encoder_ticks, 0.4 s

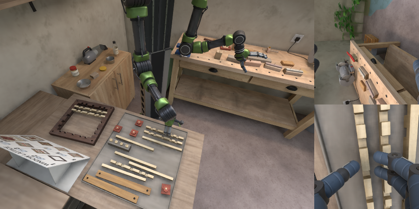R joints 4 2 84 27 -105 47, 455 -203 55, 15 -4 -99, 64 -76 13, 18, tips 0 -18 145, 12 17 146, -12 17 147. L joints 43 -14 132 0 -92 0, 402 521 317, 66 62 -42, -31 -28 -91, 126, tips 0 75 145, 12 -74 147, -12 -74 147. Torso joints 830. Base. Camera 835 -545 882, -56 35 -75, 49 87 4
2095,2067,3005,2354,850,2577,18,0,-18,145,12,17,146,-12,17,147,2537,1886,3548,2046,1000,2049,126,0,75,145,12,-74,147,-12,-74,147,830,0,0,2048

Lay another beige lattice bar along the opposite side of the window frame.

2096,2067,2991,2354,861,2569,19,0,-18,145,12,17,146,-12,17,146,2537,1886,3548,2046,1000,2049,126,0,75,145,12,-74,147,-12,-74,147,830,0,0,2048
